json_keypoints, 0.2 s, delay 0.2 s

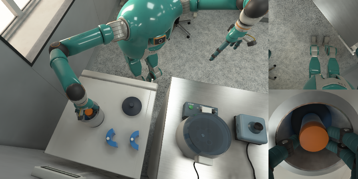R 330 -586 116, -3 -7 -100, -50 -86 8, 36, tips 0 -27 145, 12 27 147, -12 25 146. L 482 135 292, 0 0 -100, 0 -100 0, 126, tips 0 75 145, 12 -74 147, -12 -74 147. Base. Camera 682 -484 878, -39 21 -90, 52 85 -3
{"right": {"points": [333.0, -576.8, 235.5, 343.9, -561.3, 113.7, 315.8, -610.1, 118.1], "thumb": [0.0, -27.2, 145.1], "index": [11.5, 27.3, 146.6], "middle": [-11.5, 25.4, 146.4]}, "left": {"points": [481.7, 135.0, 412.3, 481.9, 61.6, 292.5, 481.8, 207.7, 292.2], "thumb": [0.0, 75.1, 145.5], "index": [11.5, -74.0, 146.6], "middle": [-11.5, -74.0, 146.6]}, "base": [0.0, 0.0, 0.000]}

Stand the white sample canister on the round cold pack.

{"right": {"points": [333.0, -577.8, 235.5, 345.4, -559.0, 113.7, 314.7, -612.4, 118.0], "thumb": [0.0, -31.0, 145.2], "index": [11.5, 30.8, 146.7], "middle": [-11.5, 28.8, 146.4]}, "left": {"points": [481.9, 134.8, 412.2, 482.1, 61.5, 292.4, 481.9, 207.6, 292.0]}}
